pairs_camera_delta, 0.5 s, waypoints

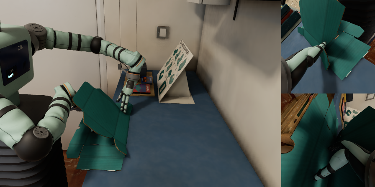R -163 137 892, 43 90 0, 60 -28 75, 81, tips 13 -10 103, 17 85 105, 3 90 105. L -68 34 1050, -10 69 72, 17 -70 69, 26, tips 47 -87 63, 21 -123 79, 4 -129 85. Base. Camera 1382, 2 -91 -42

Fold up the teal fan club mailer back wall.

R: position x=+0 y=+9 z=+0 rotation rx=-1.8 ry=-0.5 rz=+1.5 grip=-10 thumb thumb_x=+0 thumb_y=+0 thumb_z=+0 index index_x=+6 index_y=-12 index_z=+3 middle middle_x=+0 middle_y=+0 middle_z=+0 | L: position x=-3 y=+6 z=+2 rotation rx=+2.3 ry=+2.0 rz=+0.9 grip=-16 thumb thumb_x=+0 thumb_y=+0 thumb_z=+0 index index_x=+16 index_y=+14 index_z=+11 middle middle_x=+0 middle_y=+0 middle_z=+1 | base forward=+0 left=+0 turn_left=+0.0
